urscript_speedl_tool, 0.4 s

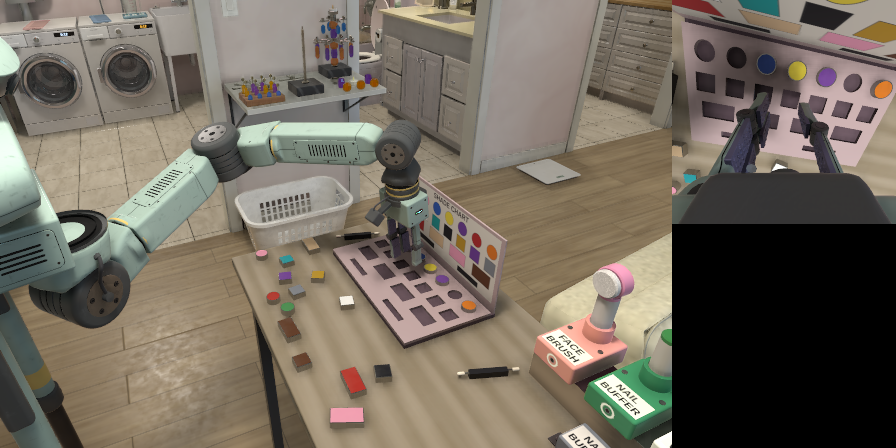R 131 577 834, 13 99 8, 56 0 -83, 37. Base. Camera 1492, -2 52 85, 100 3 0

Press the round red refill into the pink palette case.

speedl(in_tool([-0.201, -0.087, -0.030, 0.09, -0.01, -0.58]), a=5)
rq_move(177)
set_base([0.000, 0.000, 0.000])
